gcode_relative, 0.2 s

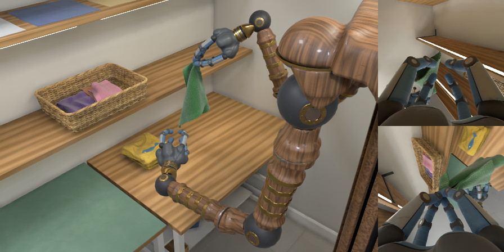R 721 -89 604, 63 53 -56, -77 51 -39, 0, tips 0 -5 179, 12 -2 180, -3 13 181, -11 1 179. L 727 50 297, 62 -78 7, 59 40 -70, 37, tips 0 29 179, 29 0 179, 0 -28 179, -29 0 179. Base. Camera -221 910 1196, 59 -59 -55, -72 -70 -3

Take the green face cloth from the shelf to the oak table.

T2 G91 G1 X-2.0 Y-0.4 Z-2.7 A0.0 B0.0 C0.0 S37.8
